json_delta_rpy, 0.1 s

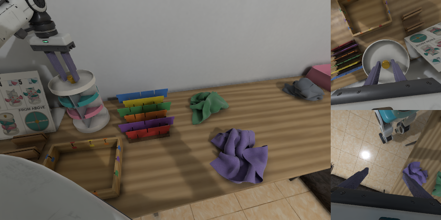R 310 -290 344, 0 0 -100, 58 81 0, 128. L 426 632 271, 0 0 -100, -42 91 0, 39. Base. Camera 143 38 583, 64 33 -69, 46 -89 0

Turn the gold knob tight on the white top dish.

{"left": {"position": {"x": -0.3, "y": 0.2, "z": -0.3}, "rotation": {"roll": 0.0, "pitch": 0.0, "yaw": 11.9}}}
